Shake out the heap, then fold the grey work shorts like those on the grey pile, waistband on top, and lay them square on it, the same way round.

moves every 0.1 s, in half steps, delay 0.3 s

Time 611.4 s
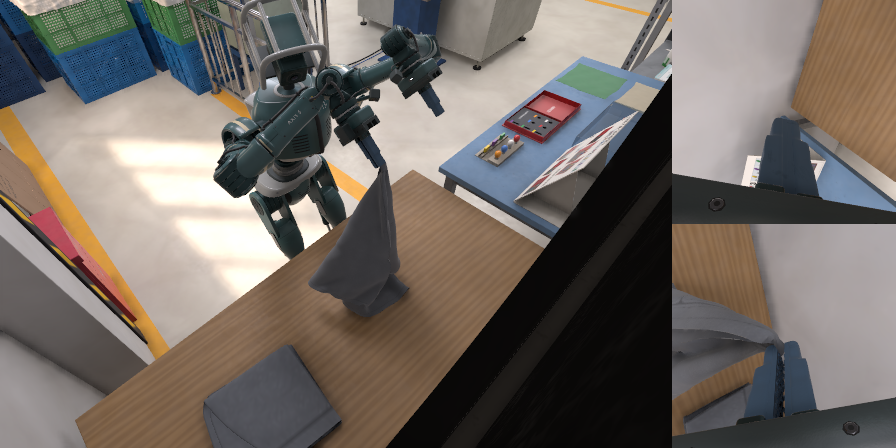C550 R515655423554567449549426454004e429655414 L558655468553567449451574546000e562653553

hold
hold
hold
hold
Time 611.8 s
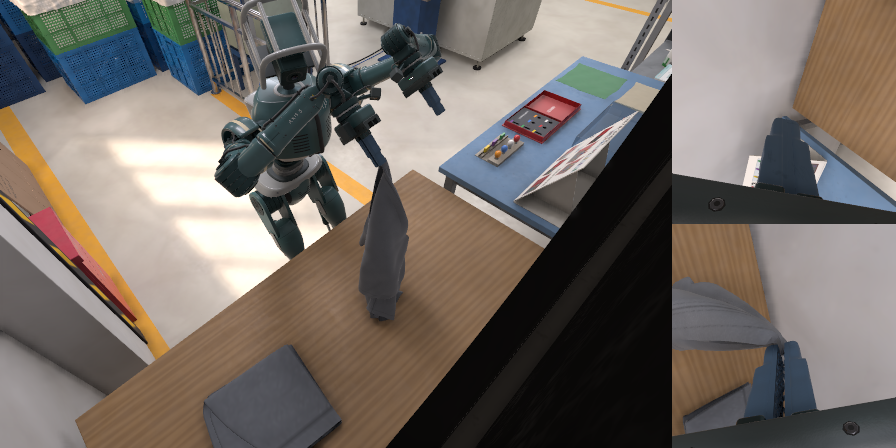C550 R517651422554566448548425455004e431653415 L560651467554566448452575546000e561652552

hold
hold
hold
hold
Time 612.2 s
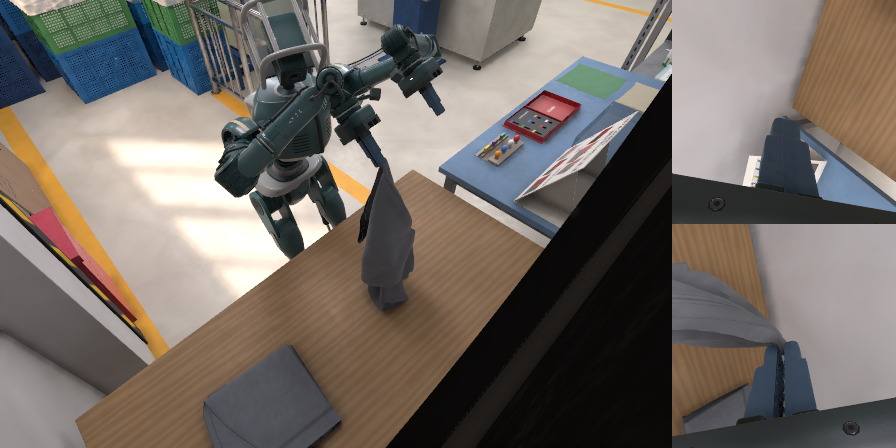C550 R517651422555566448548425455004e431653415 L560651467554566448452575546000e561652553

hold
hold
hold
hold
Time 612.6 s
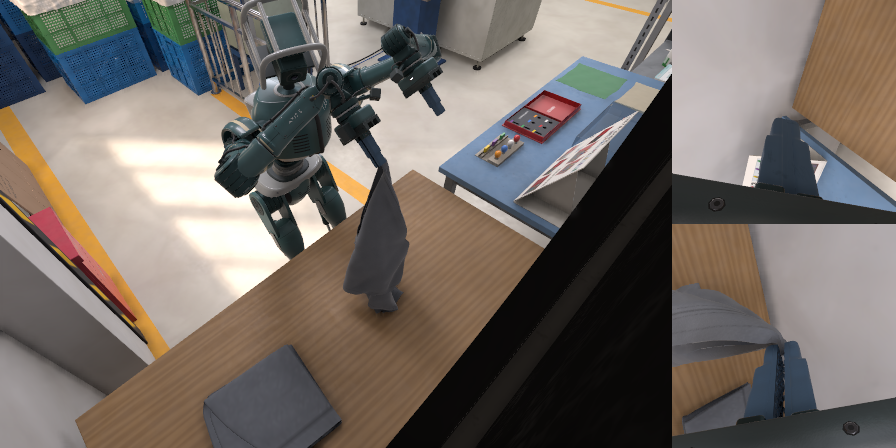C550 R517651422555566448548425455004e431653415 L560651467554566448452575546000e561652553

hold
hold
hold
hold
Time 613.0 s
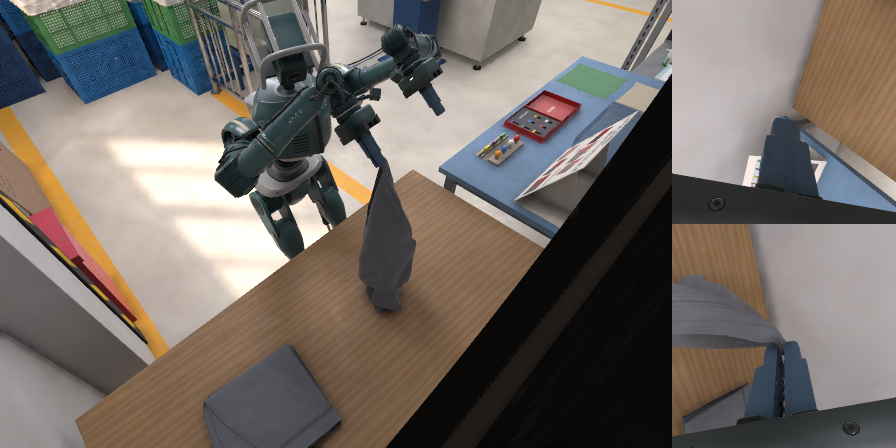C550 R517651422555566448548425455004e431653415 L560651467554566448452575546000e561652553

hold
hold
hold
hold
